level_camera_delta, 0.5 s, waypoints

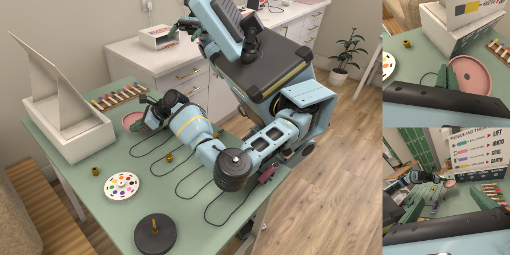R -44 386 1106, -45 29 -85, -88 5 48, 110. L -216 594 723, -80 60 6, 7 0 100, 3. Base. Camera 685, 0 63 77, 100 0 0

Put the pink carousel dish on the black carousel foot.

R500500500500500500500 L585484322499460500497 B500500500
